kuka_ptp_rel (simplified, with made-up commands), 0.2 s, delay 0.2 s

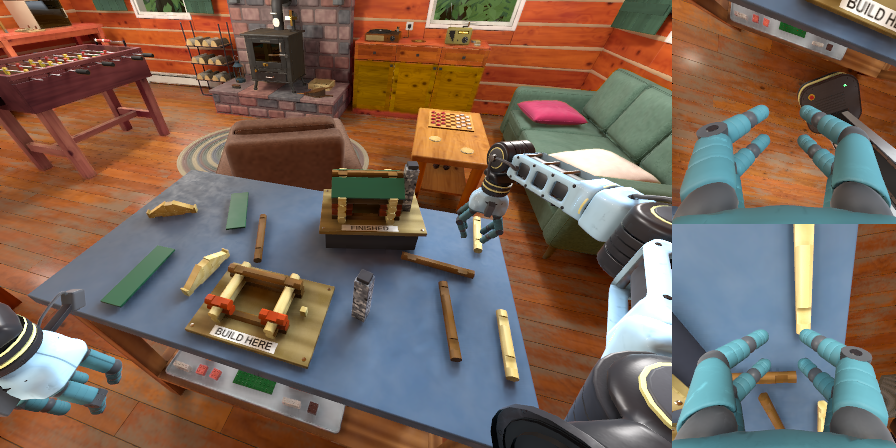R joints 75 72 -81 60 -91 84 -57, 466 -580 71, -1 1 -100, -72 -69 0, 31, tips 19 -23 130, 19 24 131, -19 24 131, -19 -23 131. L joints 86 70 -84 128 -90 92 -55, 381 243 140, 0 0 -100, -37 -93 0, 31, tips 18 24 131, 19 -23 131, -19 -24 131, -19 24 131. Torso joints 664. Base. Head -23 42. Camera 130 -34 571, 68 -29 -67, -39 -92 0

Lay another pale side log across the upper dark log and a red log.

R: PTP_REL {A1 -0.07, A2 -0.96, A3 0.10, A4 -2.46, A5 0.00, A6 -0.15, A7 -1.73}
R: GRIP(31.4)
L: GRIP(31.4)
